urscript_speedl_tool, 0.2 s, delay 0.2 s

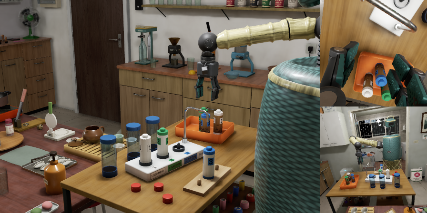R 202 468 1689, 0 100 0, -84 0 55, 61. Base. Camera 1616, 0 29 96, 100 1 0

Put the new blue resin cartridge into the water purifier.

speedl(in_tool([0.213, -0.120, -0.009, 0.00, 0.00, 0.00]), a=5)
rq_move(116)
set_base([0.000, 0.000, 0.00])
